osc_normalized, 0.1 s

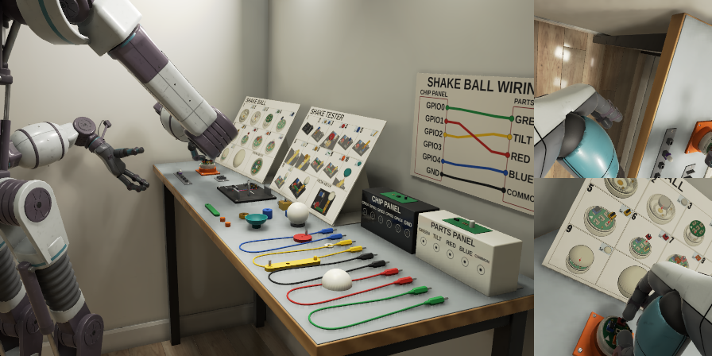R 704 -223 47, 8 -8 -99, 56 -82 11, 5, tips 24 40 132, 27 77 134, 9 54 93. L 578 -16 32, -6 -99 -10, -24 -8 97, 119, tips 22 14 152, 30 -130 154, 6 -130 154. Base. Camera -1017 -940 424, 94 27 -23, 27 -96 0

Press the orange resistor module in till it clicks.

[-0.001, -0.001, 0.040, 0.008, 0.003, -0.001, 0.89, 0.000, 0.000, 0.000, 0.000, 0.000, 0.000, 0.000, 0.000, 0.000, 0.000, 0.000, 0.000, 0.000, 0.000, 0.000, -1.00, 0.000, 0.000, 0.000, 0.000, 0.000, 0.000, 0.000, 0.000, 0.000, 0.000, 0.000, 0.000]
